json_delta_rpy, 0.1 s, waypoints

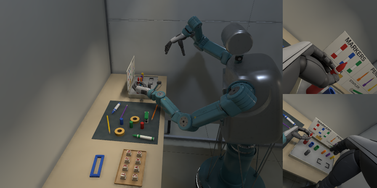R 504 -201 317, 0 0 -100, 100 0 0, 96, tips 15 -12 123, 21 106 124, 4 106 125. L 728 -92 111, 52 -86 3, -86 -52 -2, 12, tips 15 -32 124, 20 -59 125, 4 -60 125. Base. Camera 281 1134 776, 28 -82 -50, -95 -32 -1

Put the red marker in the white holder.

{"right": {"position": {"x": 0.0, "y": -0.3, "z": -0.6}, "rotation": {"roll": 0.2, "pitch": 0.1, "yaw": 0.0}}, "left": {"position": {"x": 0.0, "y": 0.0, "z": -5.9}, "rotation": {"roll": -0.1, "pitch": 0.6, "yaw": 0.5}, "grip": 0.00, "thumb": {"thumb_x": 1.7, "thumb_y": -16.0, "thumb_z": -5.2}, "index": {"index_x": 0.0, "index_y": 10.1, "index_z": -3.7}, "middle": {"middle_x": 0.7, "middle_y": 4.7, "middle_z": -2.0}}}
